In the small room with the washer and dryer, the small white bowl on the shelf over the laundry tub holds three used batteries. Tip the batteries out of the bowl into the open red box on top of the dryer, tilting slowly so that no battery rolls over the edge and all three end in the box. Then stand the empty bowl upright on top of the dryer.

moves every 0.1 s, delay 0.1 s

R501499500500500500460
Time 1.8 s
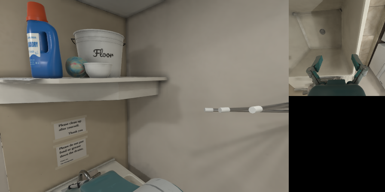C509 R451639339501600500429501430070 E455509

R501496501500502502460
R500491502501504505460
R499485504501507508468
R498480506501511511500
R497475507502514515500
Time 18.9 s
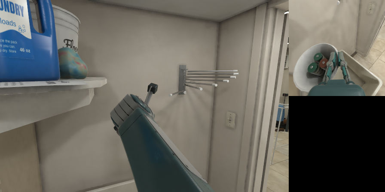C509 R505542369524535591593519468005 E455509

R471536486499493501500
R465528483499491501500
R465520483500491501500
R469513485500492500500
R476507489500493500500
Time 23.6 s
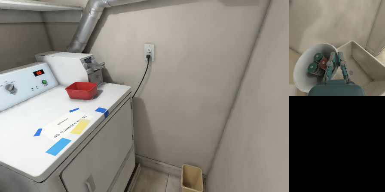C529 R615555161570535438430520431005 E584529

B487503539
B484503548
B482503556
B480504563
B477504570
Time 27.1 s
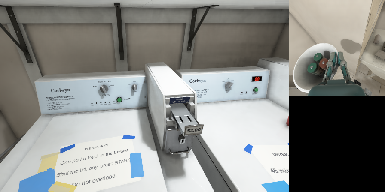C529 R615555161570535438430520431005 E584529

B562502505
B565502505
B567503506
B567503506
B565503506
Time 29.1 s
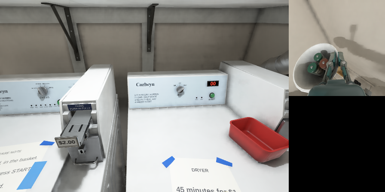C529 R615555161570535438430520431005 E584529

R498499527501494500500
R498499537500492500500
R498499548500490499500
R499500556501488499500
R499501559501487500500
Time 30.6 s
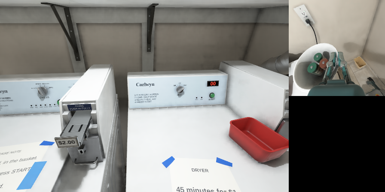C529 R613559245593535488480519404005 E584529

R499506558501488499500
R499507559501487500500
R500507558500488500500
R500508558500488500500
R500509558501488500500
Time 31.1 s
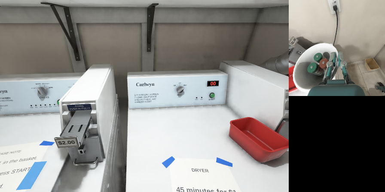C529 R613564278593535508502519402005 E584529

R500510558501489500500
R500511556501489500500
R500510548501491499500
R500508540501492499500
R500506529501494500500
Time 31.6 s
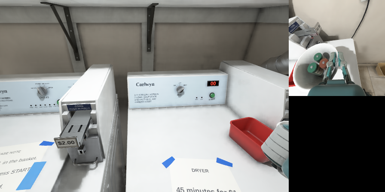C529 R613570308590535526521519404005 E584529

R500504520501496500500
R500501510
hold
hold
hold
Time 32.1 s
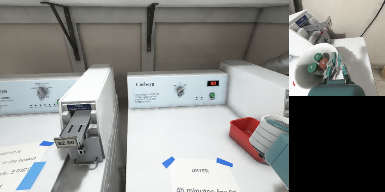C529 R613573318588535532527519406005 E584529

hold
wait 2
R499497499
R499497499500500501500
hold
R499498498
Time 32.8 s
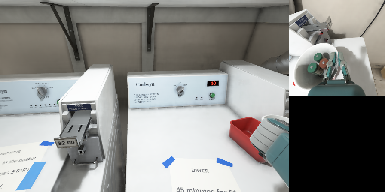C529 R613573318588535532527519406005 E584529

hold
R499497498500500499500
R499495498497500498500
R499493499493500497500
R499492499490500496500
R499491499489500496500
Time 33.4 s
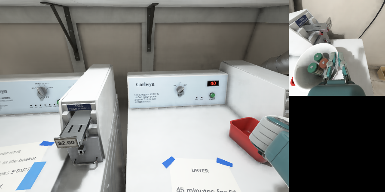C529 R613571318589535530527513405005 E584529

R499490500488500495500
R499491500488500495500
R499492500488500495500
R499492501488500495500
R499492502488500496500
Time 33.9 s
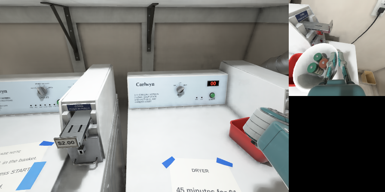C529 R613568319592533522527488404005 E584529

R498492503488500496500
R498492504488500495500
R499493504488500495500
R499493504488499495500
R499494505488499495500
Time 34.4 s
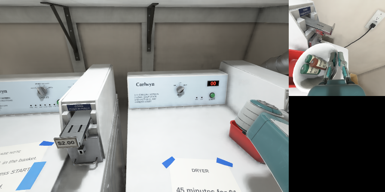C529 R613565321595529514524462411005 E584529

R498494505488500495500
R498494506489500496500
R498495507489500496500
R499496507488500495500
R499497507488500495500
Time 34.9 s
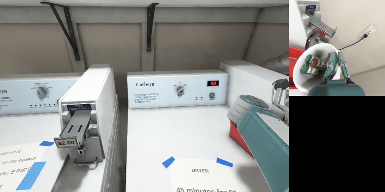C529 R612562325597524508521441422005 E584529

R498497507488500495500
R498497508488500495500
R498497508488500495500
R498497507489500496500
R499498507490499496500
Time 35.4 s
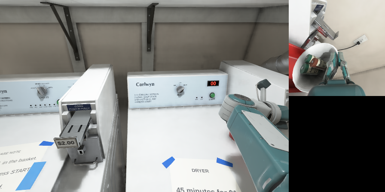C529 R612562330599516503514422439005 E584529

R499498507491499496500
R499499506491500497500
R498499506492500497500
R498499505493500497500
R498498505493500497500
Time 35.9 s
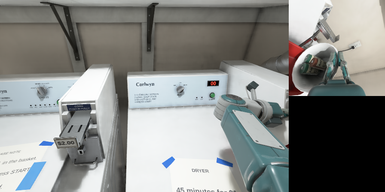C529 R612562334600510501509412454005 E584529

R498498505493500497500
R498500505493500497500
R498499504494500497500
R497499504494500498500
R497499504493499498500
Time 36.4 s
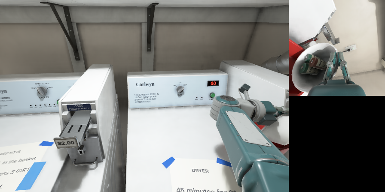C529 R611563338600505499504406466005 E584529

R497499504493499497500
R497500504494500497500
R497500505494500497500
R497499505494500497500
R497499504493500498500
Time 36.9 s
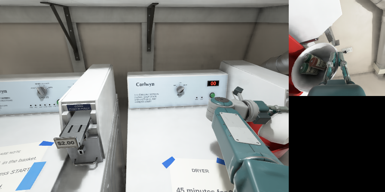C529 R610564341600500500500402479005 E584529

R497500504493500498500
R497500505494500497500
R497500505494500497500
R497500505493500497500
R497500504493500497500
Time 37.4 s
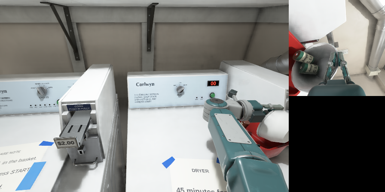C529 R609565345600495500495401491005 E584529

R496499504494500498500
R497499505494500498500
R497500505493500497500
R497500505492500497500
R496499506492500497500
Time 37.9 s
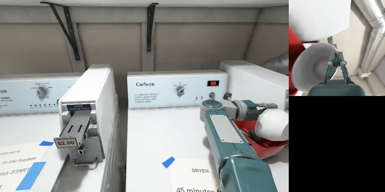C529 R608565348600491500491401504005 E584529

R497500505493500497500
R498499503494499498500
R498498501496499499500
hold
R499499499
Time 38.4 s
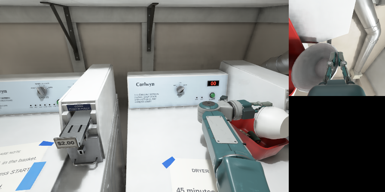C529 R606566351599487502487402516005 E584529

hold
hold
R501494494505501501500
R502490490511501503500
R501486486516499506500
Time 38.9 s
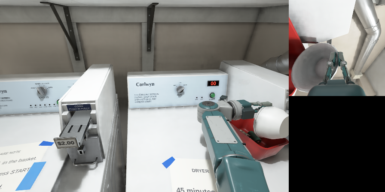C529 R607565351599487501487402513005 E584529

R500484484521497508500
R498485485523496509500
R496488489522495510500
R493491493522494510500
R491494497521493510500
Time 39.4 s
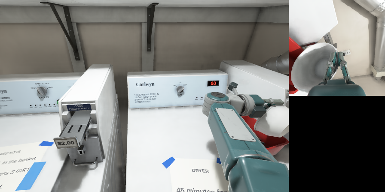C529 R607559344600501505503403475005 E584529

R489496501521491511500
R488497504521490512500
R487500508519490512500
R486503512518490513500
R484504515519490514500
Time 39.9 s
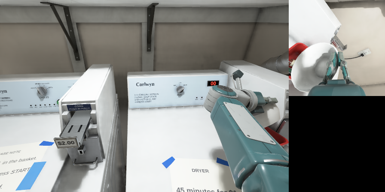C529 R601558346595517525529423443005 E584529

R482506518518490514500
R480509522517490515500
R478510525517490516500
R476513527517490516500
R475516529516491516500
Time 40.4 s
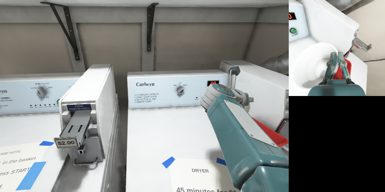C529 R591563358581529550558458430005 E584529

R475519530515492516500
R476520529514493516500
R476524526512493516500
R479527522511495514500
R486529515508497511500
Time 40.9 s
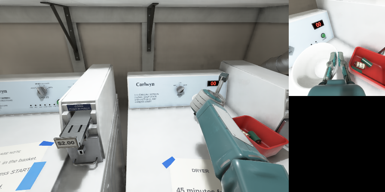C529 R578574374563535570575498434005 E584529

R492529507505498507500
R496525502503499504500
R498521500502499502500
R500516499
R500510498
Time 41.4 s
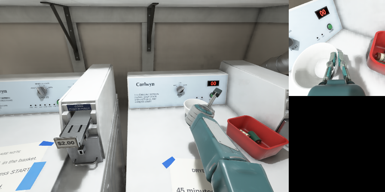C529 R573590379555536575577514437005 E584529

R500505498
hold
hold
hold
R499499499
R499501499
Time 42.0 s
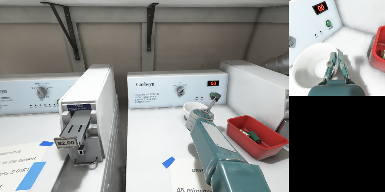C529 R574593379555536575577514437005 E584529

R499503498
R500504498
R500504499
R500504499
R499498499
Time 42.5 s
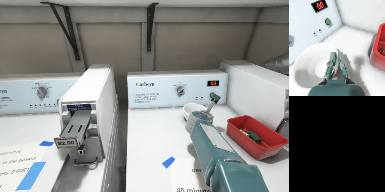C529 R574595379555535576577514437005 E584529

R499498499
hold
hold
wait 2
R500498498500500500534
hold
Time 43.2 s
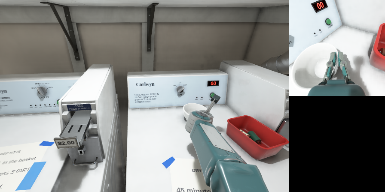C529 R573595379555536575577514437005 E584529

hold
hold
hold
hold
R499497499
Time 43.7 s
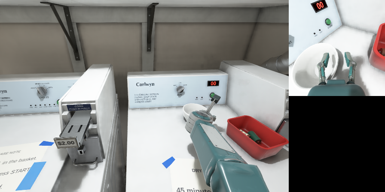C529 R574595379555536575577514437040 E584529

R498490497
R497482496
R497471495
R496463494
R496453493
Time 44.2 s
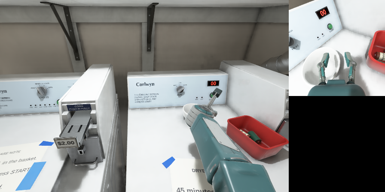C529 R573586378555536575577514437040 E584529

R497447493
R498443493
R498447494
R498458495
R499470496
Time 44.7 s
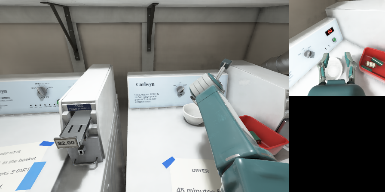C529 R572558375555536575576514437040 E584529

R500484497
hold
hold
hold
hold
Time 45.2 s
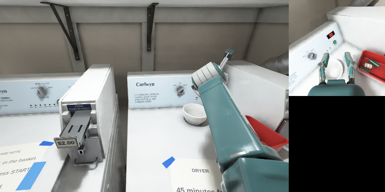C529 R572553375556536575576514437040 E584529

hold
hold
hold
hold
hold
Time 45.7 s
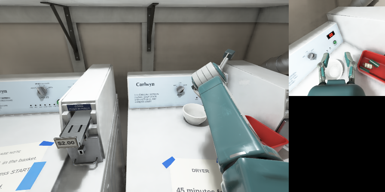C529 R572553374556535575576514437040 E584529

done
